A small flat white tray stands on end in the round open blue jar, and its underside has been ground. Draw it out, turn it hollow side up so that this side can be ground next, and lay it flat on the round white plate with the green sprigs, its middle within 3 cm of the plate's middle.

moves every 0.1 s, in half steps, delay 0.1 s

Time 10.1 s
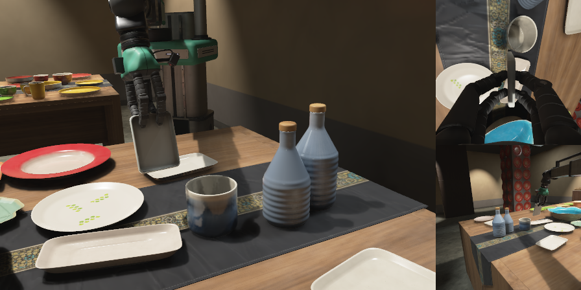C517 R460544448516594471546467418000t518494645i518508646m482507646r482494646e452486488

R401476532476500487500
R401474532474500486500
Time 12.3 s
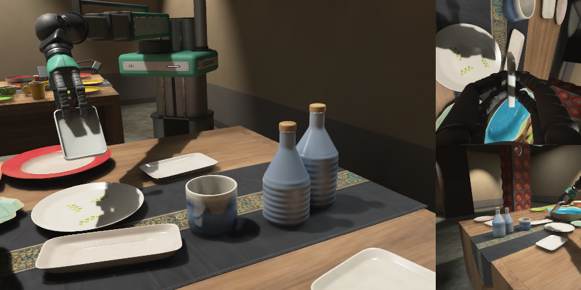C517 R420545460532575442537434435000t518494645i518508646m482507646r482494646e405498520

R500550500e500542500
R500552500e500542498
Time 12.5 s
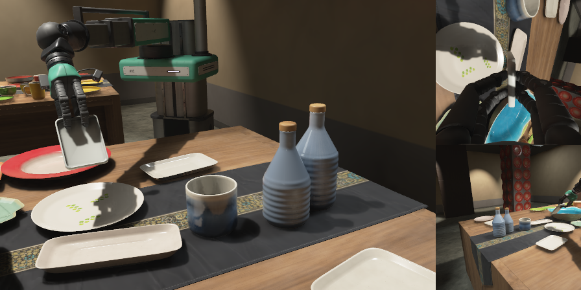C517 R420550460532575442537434435000t518494645i518508646m482507646r482494646e405503520

R500550500e500542500
R500548500e500542500
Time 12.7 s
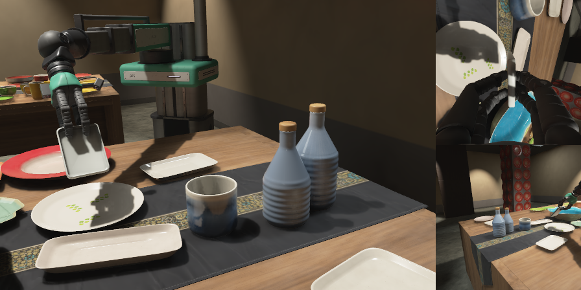C517 R420555460532575442537434435000t518494645i518508646m482507646r482494646e405508520

R500550500e500542500
R500550500e500542500
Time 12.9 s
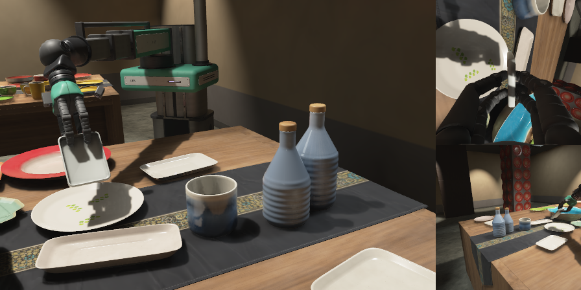C517 R420560460532575442537434435000t518494645i518508646m482507646r482494646e405513520

R500550500e500542500
R500550500e500542500
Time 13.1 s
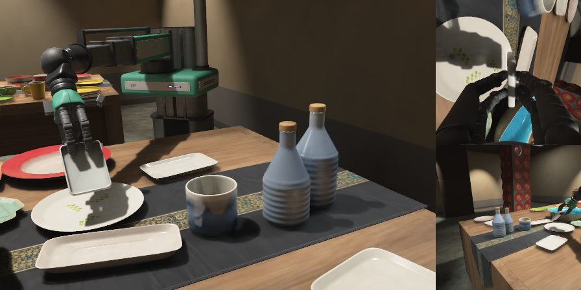C517 R420565460532575442537434435000t518494645i518508646m482507646r482494646e405518520

R500550500e500542500
R500548500e500542500
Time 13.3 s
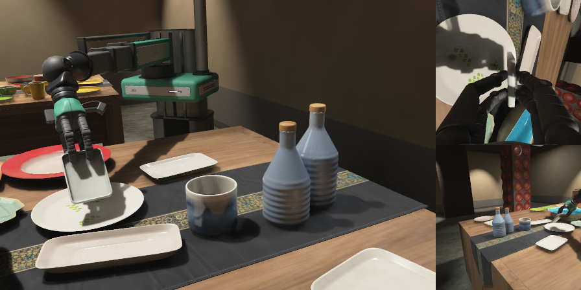C517 R420570460532575442537434435000t518494645i518508646m482507646r482494646e405523520

R500546500e499542502
R500540500e497542505
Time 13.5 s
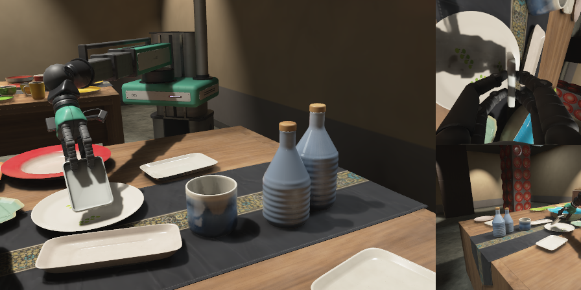C517 R420575460532575442537433435000t518494645i518508646m482507646r482494646e405528520

R500528500e497532505
R500514500e499516502
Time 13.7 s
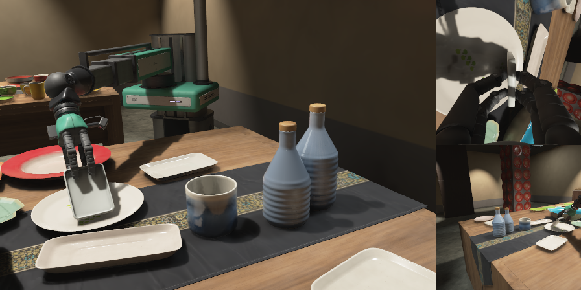C517 R420579460533574441536432436000t518494645i518508646m482507646r482494646e405533520

hold
hold
